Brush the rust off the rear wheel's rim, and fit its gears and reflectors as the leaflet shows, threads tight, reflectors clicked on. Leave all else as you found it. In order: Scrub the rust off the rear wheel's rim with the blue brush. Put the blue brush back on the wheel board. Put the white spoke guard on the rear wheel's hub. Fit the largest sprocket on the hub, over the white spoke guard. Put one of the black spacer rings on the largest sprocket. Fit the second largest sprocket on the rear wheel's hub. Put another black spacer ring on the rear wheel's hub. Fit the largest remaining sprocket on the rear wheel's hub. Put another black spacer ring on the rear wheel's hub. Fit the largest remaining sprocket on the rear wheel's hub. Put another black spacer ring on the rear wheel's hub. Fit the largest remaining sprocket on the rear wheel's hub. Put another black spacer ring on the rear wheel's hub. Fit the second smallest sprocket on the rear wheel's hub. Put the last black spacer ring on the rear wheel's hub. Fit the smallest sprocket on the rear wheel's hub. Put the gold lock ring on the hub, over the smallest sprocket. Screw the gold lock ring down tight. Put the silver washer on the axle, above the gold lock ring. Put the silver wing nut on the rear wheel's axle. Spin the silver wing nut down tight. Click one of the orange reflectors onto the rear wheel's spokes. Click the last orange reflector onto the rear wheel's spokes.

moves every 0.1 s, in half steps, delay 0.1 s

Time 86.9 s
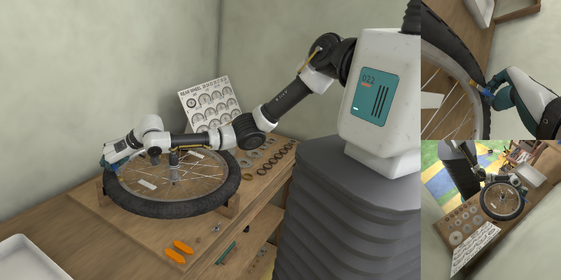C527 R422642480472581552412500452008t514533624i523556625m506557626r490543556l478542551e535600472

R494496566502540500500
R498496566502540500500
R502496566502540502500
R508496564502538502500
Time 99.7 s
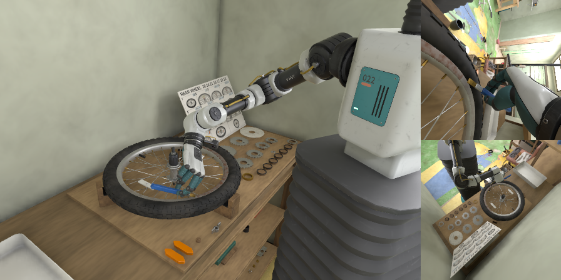C527 R488638439448577464558500418009t515533624i523556626m507557625r490543556l478542551e557573521

R522502508500484498500
hold
hold
R500498500
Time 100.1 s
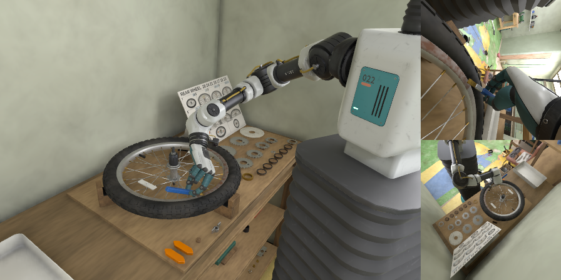C527 R492639441453578458566500425009t515533624i523556626m507557625r490543556l478542551e556571522

hold
R490504494502508500500
R470514486502518500500
R452516482500528500500
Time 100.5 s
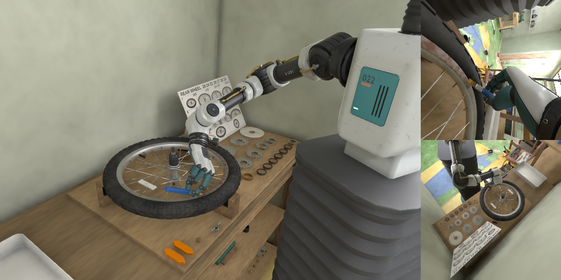C527 R491640441451578460563500423009t515533624i523556626m507557625r490543556l478542551e558576519

R442508482500534500500
R438500484500538500500
R436498486500538502500t503521493i498489496
R436498492500538502500
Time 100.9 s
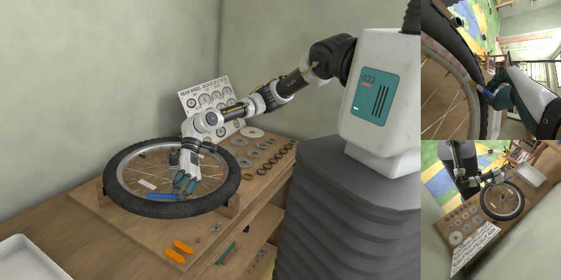C527 R478642438444578473542499409009t514533624i523556626m507558625r490543556l478542551e561591510

R436498498500538502500
R436496502502538502500
R436498504502538502500t503520493i498490496
R438498508500536502500t503519493m499491496
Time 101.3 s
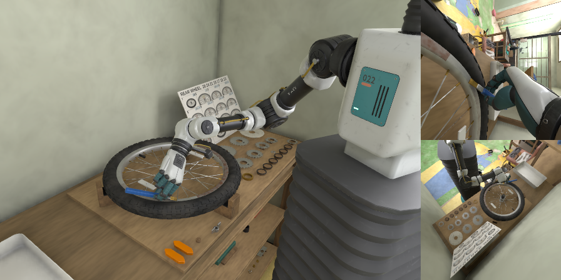C527 R464642439439578490516500401009t515533625i523556626m507557625r490543556l478542551e559600499

R438498514500536502500
R438496518500538502500i499490496
R440496522502538502500
R444498526502538502500t503521493
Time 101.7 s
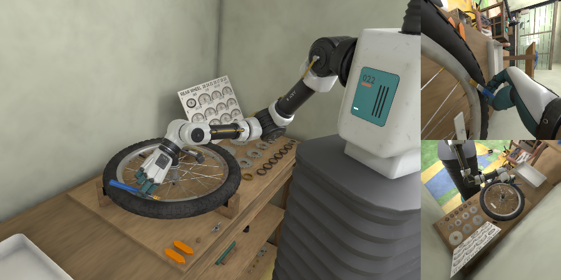C527 R451642443438578506489499401009t515533624i524556625m507557625r490543556l478542551e556605489

R446498528502538502500
R448498532500538502500i497490496m498490495
R450496538500538502500
R452498542502536500500
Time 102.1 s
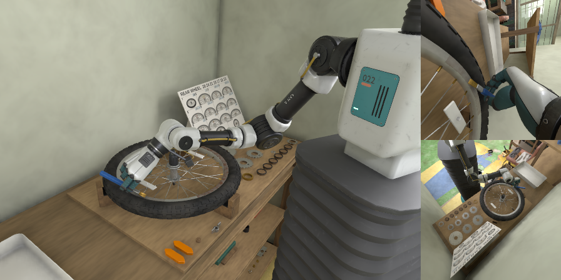C527 R440642450442578523463499407009t515533625i524556625m506557626r490543556l478542551e551607481

R454496544502538500500
R460496544502538502500
R462496548502536502500t503522492i498489496
R466496552502536502500
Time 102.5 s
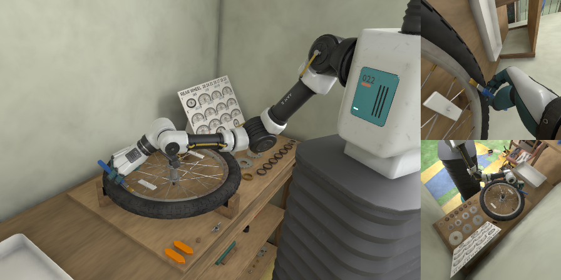C527 R430642461451578538439500421009t515533625i524556625m505557625r490543556l478542551e544605475

R468498554502538502500
R474498554502538502500
R478496556502536502500
R482488556502536500500
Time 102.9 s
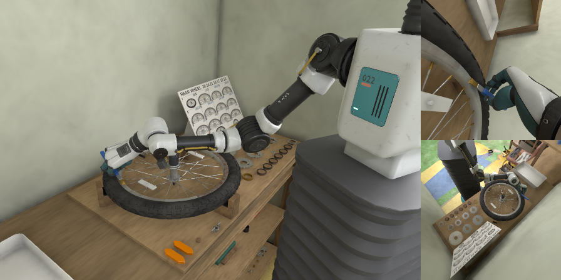C527 R424642473463578550420500440009t515533625i524556625m505557625r490543556l478542551e539603472

R486472552500532500500
R492470538502524502500
R498480518502512502500
hold
